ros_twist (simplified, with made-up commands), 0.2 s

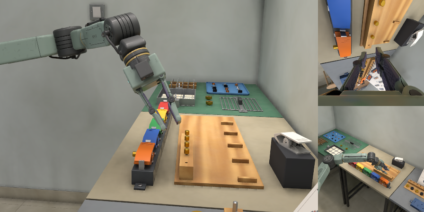R 790 -437 127, 35 -50 -79, 90 -7 44, 24. Base. Camera 584 -1163 350, 24 94 -25, 97 -24 1

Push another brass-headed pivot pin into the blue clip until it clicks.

twist: {linear: {x: 0.075, y: -0.013, z: -0.038}, angular: {x: -0.03, y: 0.79, z: 0.75}}
gripper: {position: 0.024}
cmd_vel: {linear: {x: 0.000, y: 0.000}, angular: {z: 0.00}}
